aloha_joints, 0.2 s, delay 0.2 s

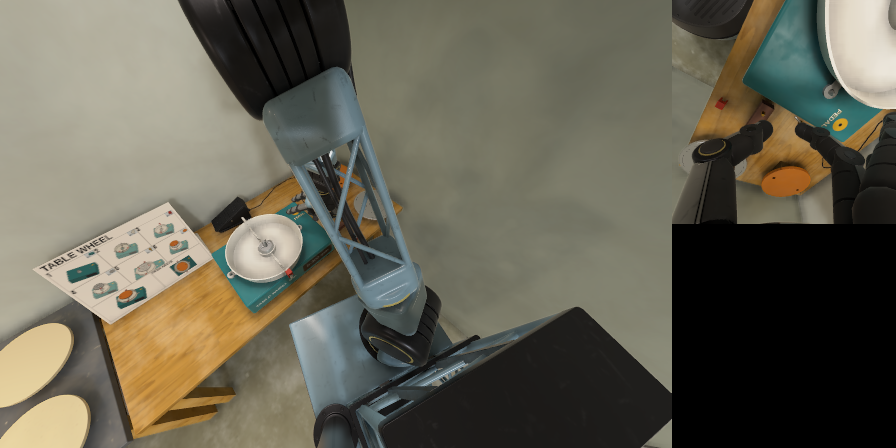R joints -38 25 -43 136 51 23 -100, 549 4 911, 18 1 -98, 60 79 12, 30, tips 0 -27 175, 30 125 157, 0 26 178, -30 124 157. Torso joints 485. Camera 7 174 1627, 54 -23 -81, -40 -92 0
[-0.656, 0.436, -0.744, 2.366, 0.890, 0.399, -1.742, 0.19, 0.000, -0.027, 0.175, 0.030, 0.125, 0.157, 0.000, 0.026, 0.178, -0.030, 0.124, 0.157, 0.485]

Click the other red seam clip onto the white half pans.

[-0.432, 0.532, -0.656, 2.396, 1.103, 0.377, -1.802, 0.20, 0.000, -0.028, 0.175, 0.030, 0.125, 0.157, 0.000, 0.026, 0.178, -0.030, 0.124, 0.157, 0.485]
